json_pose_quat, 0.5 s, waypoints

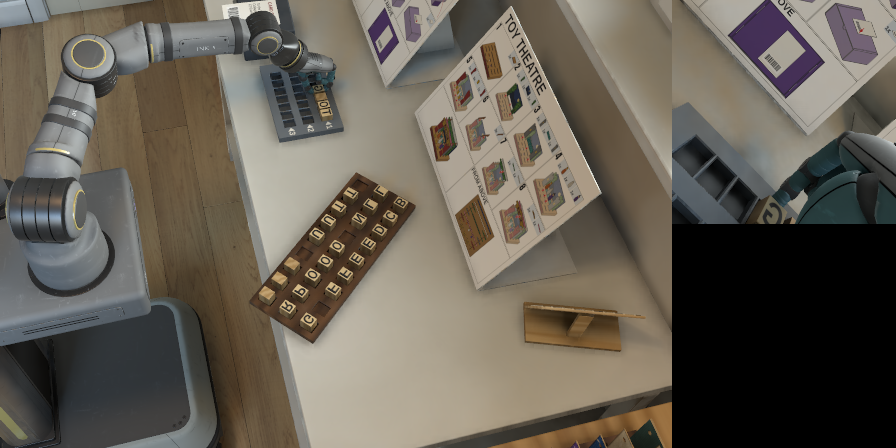R 580 289 28, 2 0 -100, 100 -2 2, 9, tips 13 24 104, 13 54 105, 5 38 53. Base. Camera 290 -796 1255, 16 52 -84, 97 -26 3
{"arm": {"position": [0.580, 0.289, 0.028], "rotation": [0.005, 0.715, 0.699, 0.009], "gripper": 0.009, "thumb": [0.013, 0.024, 0.104], "index": [0.013, 0.054, 0.105], "middle": [0.005, 0.038, 0.053]}, "base": [0.000, 0.000, 0.000]}

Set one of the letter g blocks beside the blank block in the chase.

{"arm": {"rotation": [0.008, 0.714, 0.700, 0.009], "gripper": 0.015, "thumb": [0.012, 0.020, 0.104], "index": [0.013, 0.058, 0.105], "middle": [0.005, 0.038, 0.055]}, "base": [0.000, 0.000, 0.001]}
